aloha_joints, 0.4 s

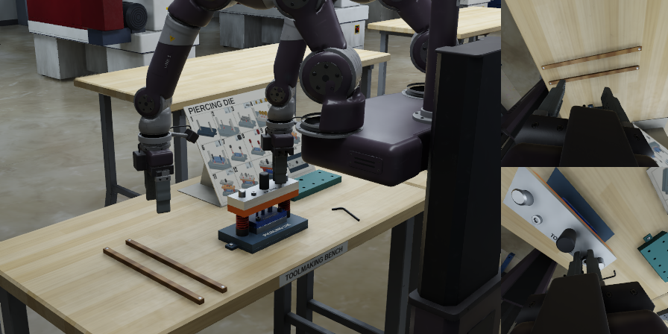R joints -30 34 42 89 0 14 -25, 367 -13 144, 0 0 -100, 82 -58 0, 12. L joints 27 22 53 80 0 24 40, 389 359 184, 1 0 -100, 93 -37 1, 70. Torso joints 922. Base. Camera -702 1198 736, 66 -68 -33, -72 -69 0
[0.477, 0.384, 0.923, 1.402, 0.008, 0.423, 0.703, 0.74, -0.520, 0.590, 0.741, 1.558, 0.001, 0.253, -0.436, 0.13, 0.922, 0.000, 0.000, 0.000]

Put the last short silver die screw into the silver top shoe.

[0.478, 0.384, 0.923, 1.403, 0.008, 0.423, 0.702, 0.74, -0.509, 0.592, 0.743, 1.558, -0.006, 0.247, 0.330, 0.29, 0.922, 0.000, 0.000, 0.000]
